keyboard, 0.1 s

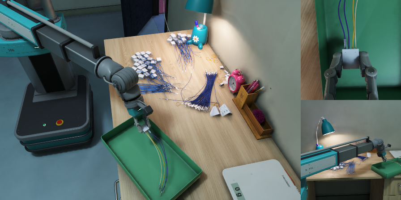R -29 665 475, 30 89 -36, -77 1 -63, 22. Camera 765, -1 74 68, 100 1 0

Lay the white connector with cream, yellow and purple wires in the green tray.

> f9 x10
